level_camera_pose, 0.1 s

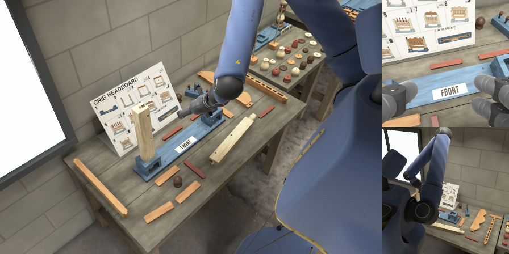R 11 890 898, -34 80 50, 87 6 50, 67, tips 0 -45 176, 15 44 178, -15 44 178. Base. Camera 1889, 1 74 68, 100 -1 0
R503723474466580550587506550067t500500500i500500500m500500500 B500500500

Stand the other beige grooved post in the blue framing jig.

Rm500501500 B504449528
